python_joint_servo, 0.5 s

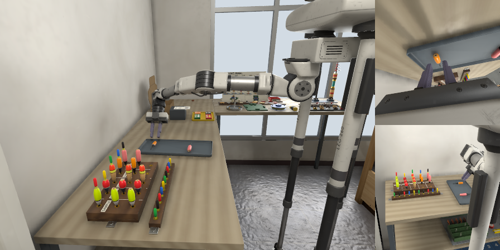R joints 4 95 118 53 94 98 43, 853 -171 50, 7 60 -80, -99 12 0, 26. Torso joints 617. Base. Camera 657 866 457, 2 -95 -32, -100 -2 -2
arm.servo_j([0.063, 1.659, 2.062, 0.925, 1.635, 1.714, 0.748])
arm.gripper.move(0.026)
torso.move(0.617)
base.move(0.000, 0.000, 0.000)

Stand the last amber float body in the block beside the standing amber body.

arm.servo_j([0.044, 1.643, 2.071, 0.933, 1.643, 1.694, 0.741])
